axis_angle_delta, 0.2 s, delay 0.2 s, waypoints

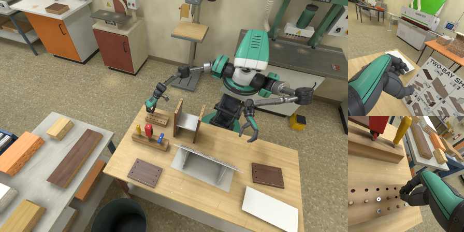R 661 -496 102, 0 -1 -100, 93 -38 0, 0, tips 15 40 125, 24 50 126, 7 55 126, -10 40 62, -21 40 56. L 622 194 276, 80 -14 -58, -24 -97 -9, 42, tips 15 -18 124, 21 -75 126, 3 -75 125, -13 -76 122, -28 -78 109. Base. Camera 1331 88 1209, -52 -30 -80, -53 85 3

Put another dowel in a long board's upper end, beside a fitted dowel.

right position: -0.1 0.4 5.1; rotation: 0.89 0.26 0.36 0.6; gripper: 0.1; thumb: 0.0 0.4 -0.1; index: -0.1 -0.1 0.0; middle: 0.0 -0.3 -0.1; ring: 0.0 0.0 0.0; little: 0.0 0.0 0.0
left position: 0.0 0.1 0.0; gripper: 4.2; thumb: 0.0 0.1 0.0; index: 0.0 0.0 0.0; middle: 0.0 -0.1 0.0; ring: 0.0 0.1 0.0; little: 0.0 0.1 0.0
base: 0.0 0.0 0.0
